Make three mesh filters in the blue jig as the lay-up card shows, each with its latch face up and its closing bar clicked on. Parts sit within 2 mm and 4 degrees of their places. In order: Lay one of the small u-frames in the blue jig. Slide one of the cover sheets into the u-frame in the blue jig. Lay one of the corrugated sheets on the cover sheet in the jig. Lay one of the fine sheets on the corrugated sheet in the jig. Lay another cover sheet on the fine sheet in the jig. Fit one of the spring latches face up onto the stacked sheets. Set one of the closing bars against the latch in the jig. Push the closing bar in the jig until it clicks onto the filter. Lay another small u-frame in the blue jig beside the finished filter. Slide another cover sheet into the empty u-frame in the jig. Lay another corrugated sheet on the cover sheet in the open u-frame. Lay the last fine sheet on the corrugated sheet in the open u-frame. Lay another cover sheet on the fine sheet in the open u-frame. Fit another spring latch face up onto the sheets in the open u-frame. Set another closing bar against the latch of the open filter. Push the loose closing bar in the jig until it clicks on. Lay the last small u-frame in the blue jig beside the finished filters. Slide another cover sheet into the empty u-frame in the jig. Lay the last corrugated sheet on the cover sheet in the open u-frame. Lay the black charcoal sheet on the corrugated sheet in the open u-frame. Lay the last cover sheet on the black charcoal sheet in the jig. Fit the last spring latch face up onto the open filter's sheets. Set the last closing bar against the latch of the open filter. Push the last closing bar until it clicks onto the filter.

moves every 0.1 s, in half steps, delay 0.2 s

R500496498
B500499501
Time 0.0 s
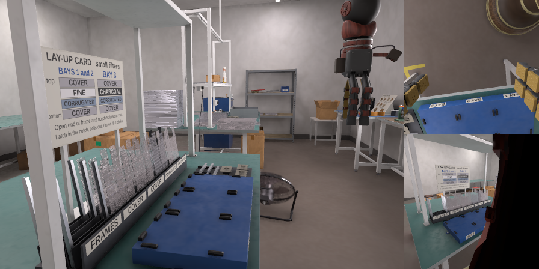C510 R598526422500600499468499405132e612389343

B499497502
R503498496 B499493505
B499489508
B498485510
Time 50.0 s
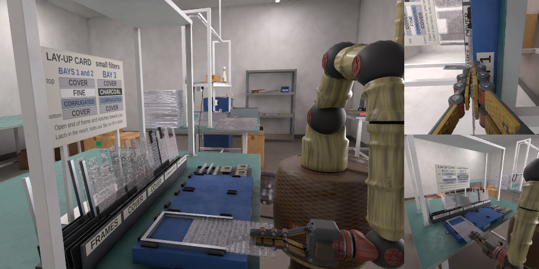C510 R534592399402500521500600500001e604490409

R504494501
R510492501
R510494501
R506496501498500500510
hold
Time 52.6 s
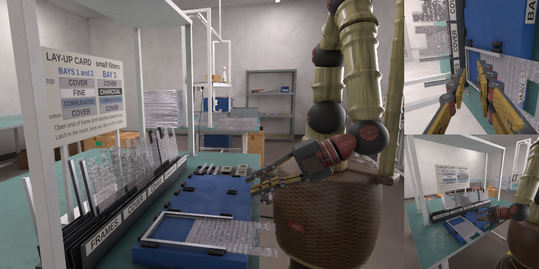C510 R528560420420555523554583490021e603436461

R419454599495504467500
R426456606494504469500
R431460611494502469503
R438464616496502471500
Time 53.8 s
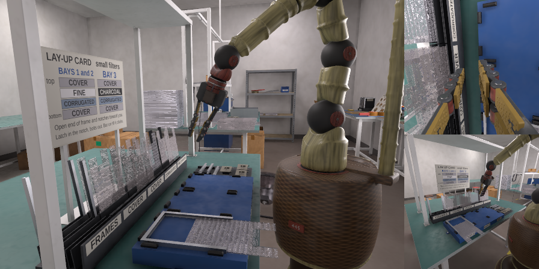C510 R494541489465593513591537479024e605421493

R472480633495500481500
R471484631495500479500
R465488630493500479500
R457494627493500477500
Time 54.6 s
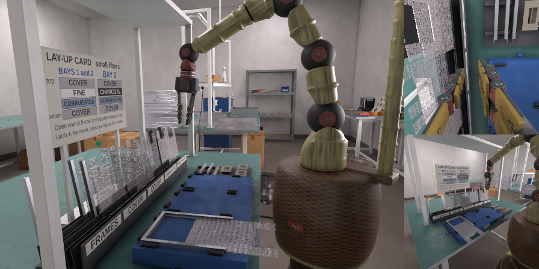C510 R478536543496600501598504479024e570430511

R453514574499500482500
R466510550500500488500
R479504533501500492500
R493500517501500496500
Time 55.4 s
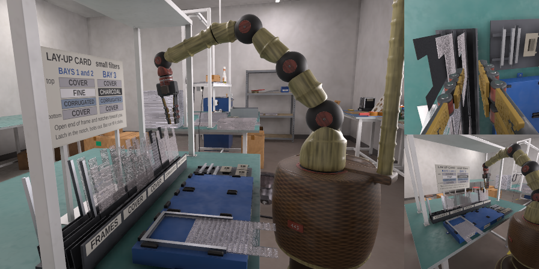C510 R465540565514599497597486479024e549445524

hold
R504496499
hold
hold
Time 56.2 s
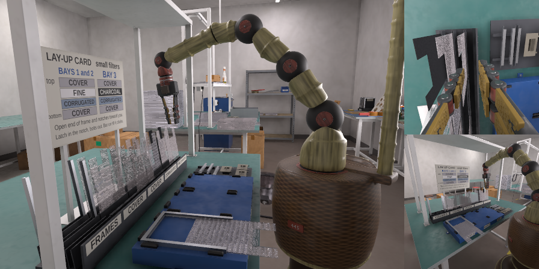C510 R465540565514599497597486479024e549445524

R489558490500500500497
R493564493
R499558496
R505546497500500502476
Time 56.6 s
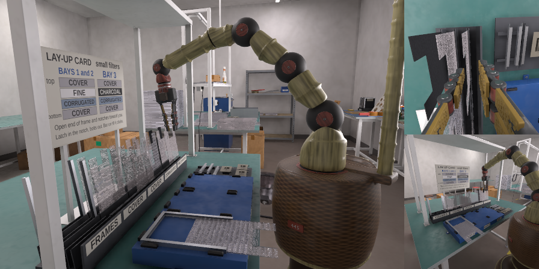C510 R462551563514599497597485479024e544450525

R507530497
R506512499
hold
hold
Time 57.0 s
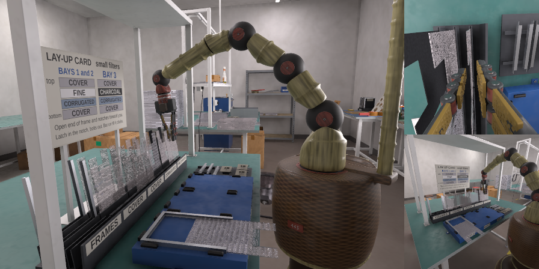C510 R463561562514599497597486479006e543451526

hold
hold
hold
hold
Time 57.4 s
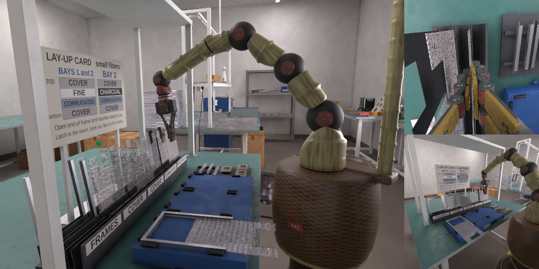C510 R463561562514599497597486479000e543451526

hold
hold
R504494501
hold
hold
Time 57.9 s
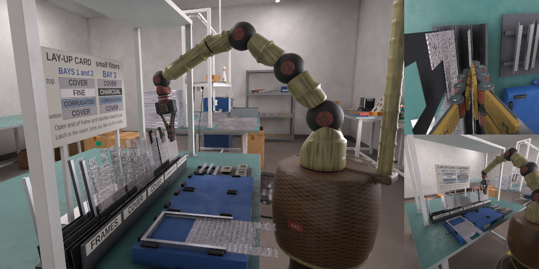C510 R463561562514599497597486479000e543451526

hold
R502486498
R500474500
R498466500
R500468500
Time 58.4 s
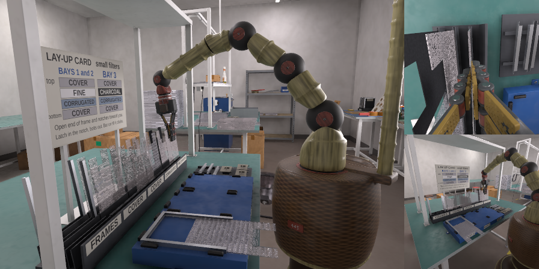C510 R463559563513599497597486479000e544450525

R498462500
R496452501
R496444501
R498440498
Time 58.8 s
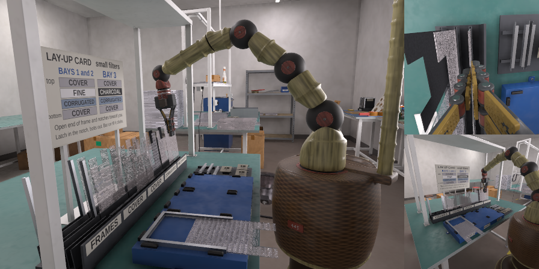C510 R462552563513599497597486479000e545449525

R510436485501500504500
R527438470503500510500
R550458447505500519500
R567478431504500525500
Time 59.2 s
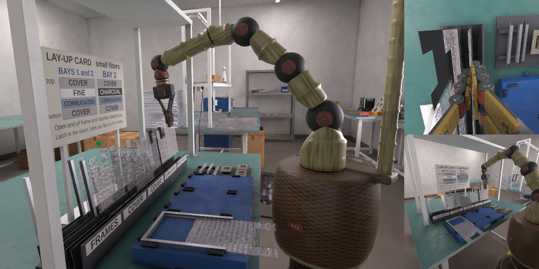C510 R462541561511599498597488479000e551443521

R577490418506500527500
R580492411506500529500
R576494398504500527500
R565496386502500525500
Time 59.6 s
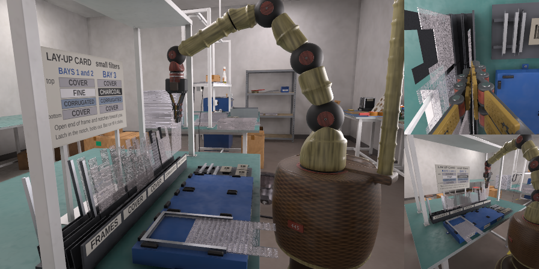C510 R475536545493600503597508479000e577427508

R549500376503500521500
R531502369502500514500
R519504367500498512500
R517504367500498512500
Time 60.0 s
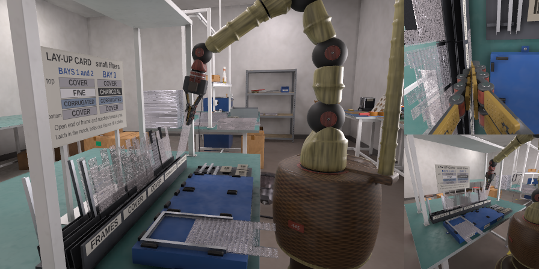C510 R487537521475597507594526479000e598422497

R524506366500500514500
R530508367502502516500
R533512369504502517500
R535514370505500519500
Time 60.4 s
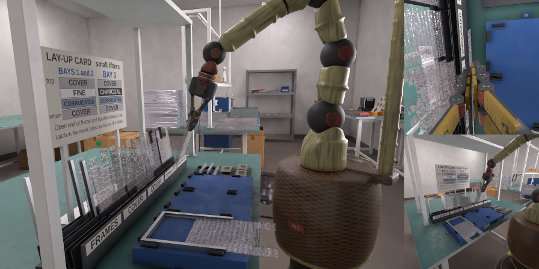C510 R492539489464593510590538480000e607421493

R539518372505500521500
R543520373507502521500
R547520375507504521500
R545520375509504524500
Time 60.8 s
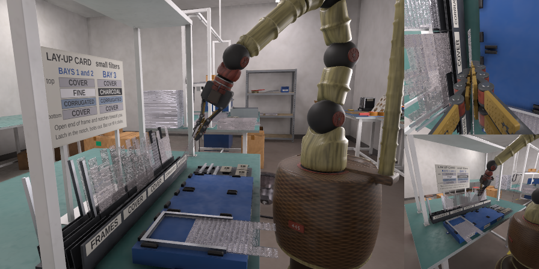C510 R500543462450585516583552482000e610423491

R544522377509502524500
R548526378508502525500
R555530385508502527500
R563536390508500529500e477536394
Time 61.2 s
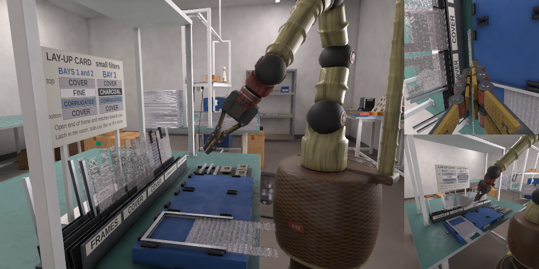C510 R510548435437574524572567484000e604428480

R571542399506498531500e489542383
R580548409505496535500
R587554420505496537500
R591558430504494539500
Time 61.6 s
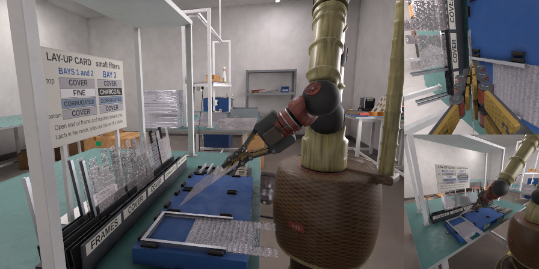C510 R525557413421556527555583489000e602437457

R594564439504492539500
R597566444504492539500
R590562451505494535500
R577558459504496531500
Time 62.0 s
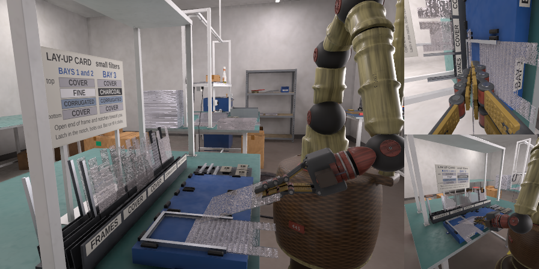C510 R542569400409534524533594494000e611456430

R557556470504500527500
R541554482504504525500
R528548488505506521500
R519540493504506515500
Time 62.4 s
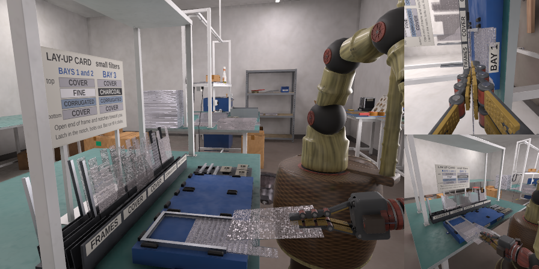C510 R558583391404510524510600498000e622478413

R510526497501504510500
R504510503499502504500
hold
R500496502
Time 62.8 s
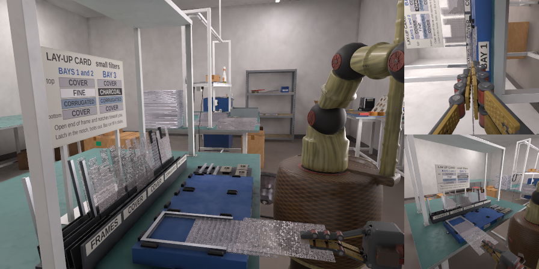C510 R561590390404501528501600499000e624489407

hold
hold
hold
R497496504
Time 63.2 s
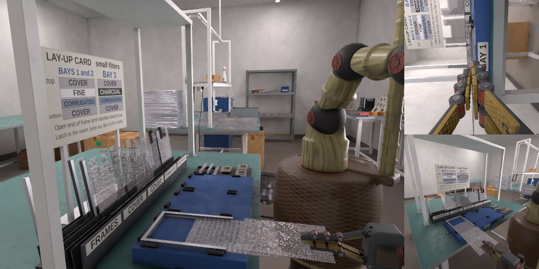C510 R561590390404502528502600500000e624489407

hold
R497498504
hold
hold
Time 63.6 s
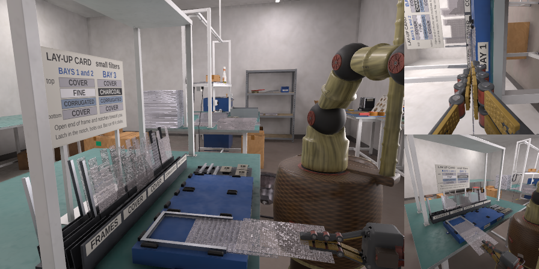C510 R561590390404502528502600500000e623489407

R493500505
R485504506
R481506507
R483502506500498500500
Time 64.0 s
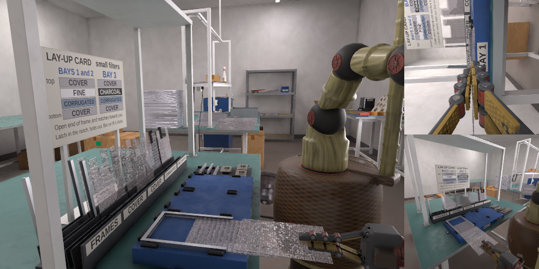C510 R558591391404502528502600500000e622490407

R485498506
R485496504
R486496502
R488498498
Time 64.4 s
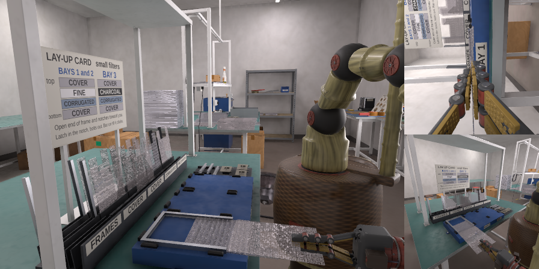C510 R555591391404502527502600500000e620490406

R486498500
R483498506500498500500
R478496515500494500500
R471496520500492500500
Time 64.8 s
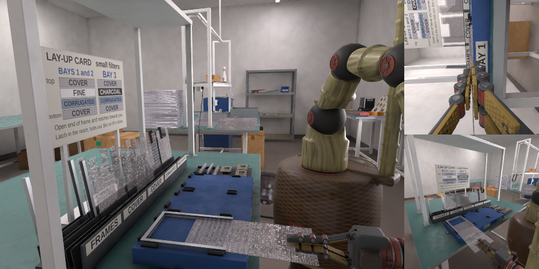C510 R552591392404501526501600500000e618490406

R462498523500492500500
R456500522500494502500
R455500520500496502500
R455500516500498502500
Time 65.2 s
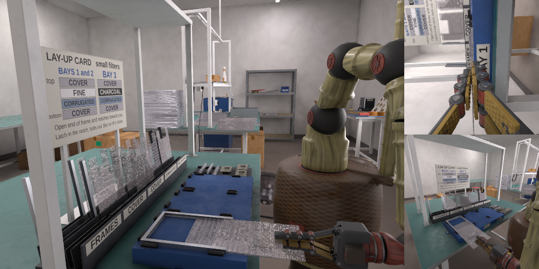C510 R545592395402501522501600500000e613489408

R460498512
R466496511
R475496508
R483496506
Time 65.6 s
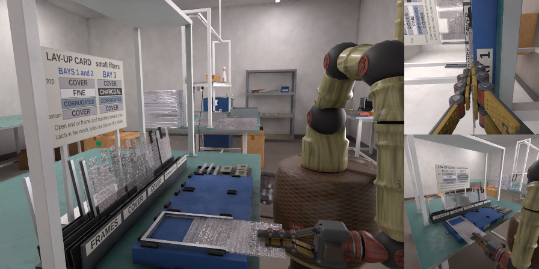C510 R536592398402500521500600500000e606490409

R491498505
hold
R500498502
hold
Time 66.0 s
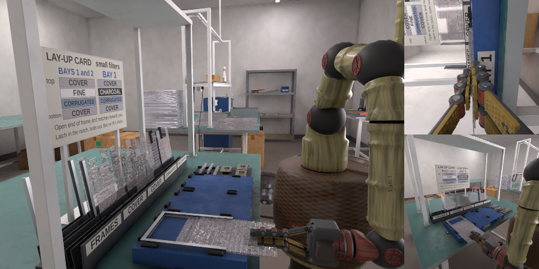C510 R534592398402500521500600500000e604490409

R500496502
R506494501
R510492499
hold
R504496503500500500510
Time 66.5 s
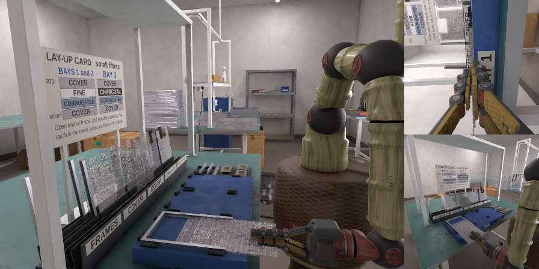C510 R535592398402500521500600500000e605489409

R502496502
hold
hold
hold
hold
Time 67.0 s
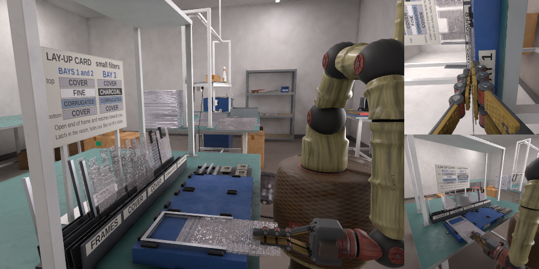C510 R535591398402500521500600500007e606489409

hold
hold
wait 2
R518498499
R537498495
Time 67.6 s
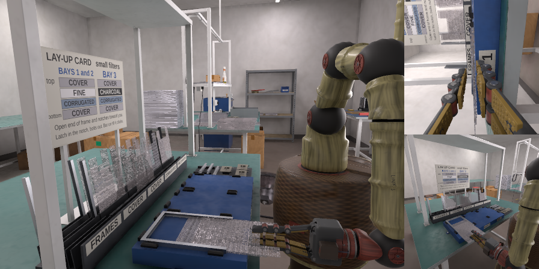C510 R535591398402500521500600500016e606489409

R558496490
R570490488500500498500
R566464489497500490500
R550434493495502481500
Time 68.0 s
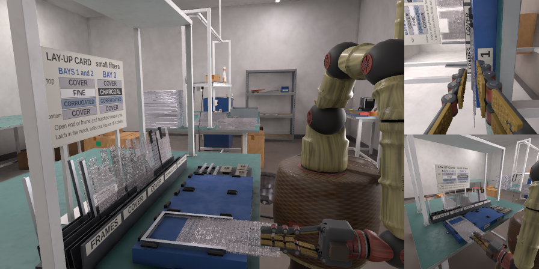C510 R544591396402500520500600500016e614489409

R512406504494502469500
R474394514494504461503
R432404524492506456500
R404428532494506457504
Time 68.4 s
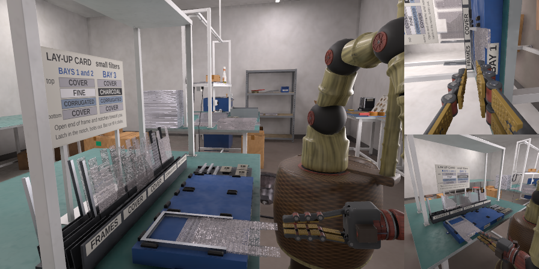C510 R550574395404521521521598496016e615463424

R390442536496506459500
R387446538496508459506
R387446540496508459500
R387446540494506459507
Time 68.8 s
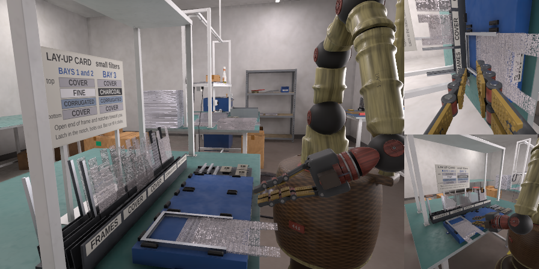C510 R531563401415547523546588492016e602442448

R387448542494504459500
R388450544492504458505
R388450546492502460500
R390452550489500462500
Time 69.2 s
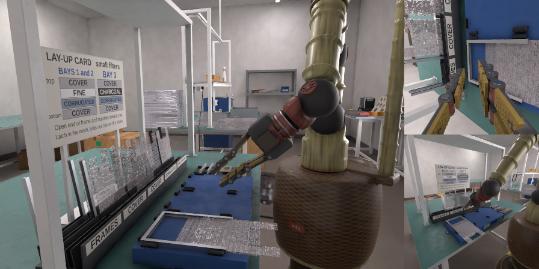C510 R504552411438575523574566484024e593433462

R391454557487498462500
R392458559487498462500
R392462561487496464500
R392468561485496465500
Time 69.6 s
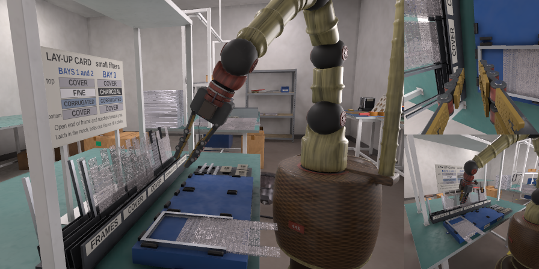C510 R484543421459590517588544480024e581430469

R388474560485496465500
R389482556487496466500
R391494551491498468500
R399500544492498473500
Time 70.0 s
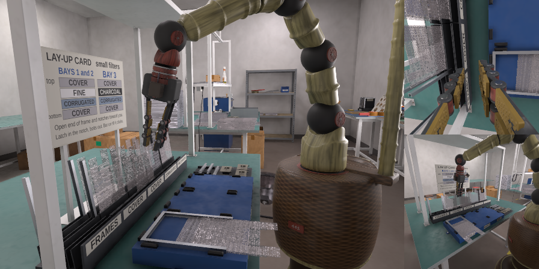C510 R457537435488599504597512479024e559438471

R410506537493498477500
R423508531495500481500
R440510524498500486500
R459508514499500490500
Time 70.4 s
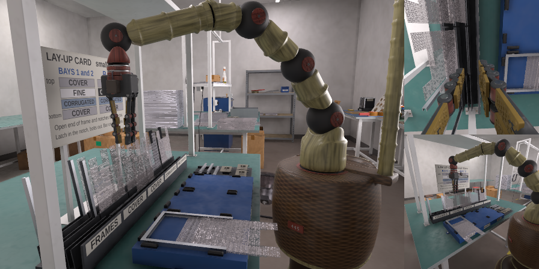C510 R438538443506600498598494479024e533457473

R481504505501500494500
hold
R504496499
hold
